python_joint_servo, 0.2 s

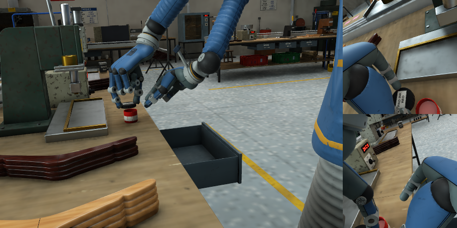R joints 108 -12 36 89 48 64 21, 816 82 268, 63 43 -64, 56 -83 0, 51, tips 27 22 198, 26 127 199, 11 70 120, -18 64 106. L joints 114 -15 9 58 -46 -63 114, 845 186 287, 0 0 -100, -31 -95 0, 32, tips 27 -37 198, 26 -117 200, 11 -72 101, -18 -69 90. Torso joints 246. Camera 86 1095 563, 50 -82 -28, -86 -51 -5
right.servo_j([1.886, -0.208, 0.631, 1.548, 0.841, 1.110, 0.370])
right.gripper.move(0.051)
right.move_thumb(0.027, 0.022, 0.198)
right.move_index(0.026, 0.127, 0.199)
right.move_middle(0.011, 0.070, 0.120)
right.move_ring(-0.018, 0.064, 0.106)
left.servo_j([1.982, -0.258, 0.157, 1.016, -0.801, -1.099, 1.993])
left.gripper.move(0.032)
left.move_thumb(0.027, -0.037, 0.198)
left.move_index(0.026, -0.117, 0.200)
left.move_middle(0.011, -0.072, 0.101)
left.move_ring(-0.018, -0.069, 0.090)
torso.move(0.246)

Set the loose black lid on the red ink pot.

right.servo_j([1.830, -0.227, 0.662, 1.467, 0.825, 1.120, 0.332])
right.move_index(0.026, 0.128, 0.199)
left.servo_j([1.914, -0.269, 0.160, 0.855, -0.783, -1.190, 1.956])
left.gripper.move(0.017)
left.move_thumb(0.027, -0.047, 0.196)
left.move_index(0.028, -0.107, 0.198)
left.move_middle(0.011, -0.071, 0.102)
